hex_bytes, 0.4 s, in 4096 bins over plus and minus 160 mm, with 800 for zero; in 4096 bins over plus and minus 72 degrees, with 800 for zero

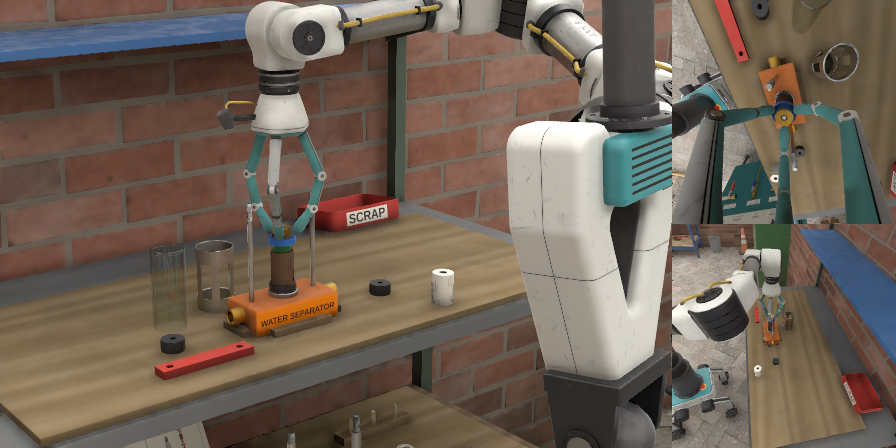R -82 479 1590, 0 100 0, 13 0 99, 33, tips 0 -23 199, 20 12 199, -20 12 199. Base. Camera 637, 0 29 96, 100 1 0

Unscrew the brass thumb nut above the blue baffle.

7F97FA756800800800E328008388047AF7D27F88497D47F9800800800
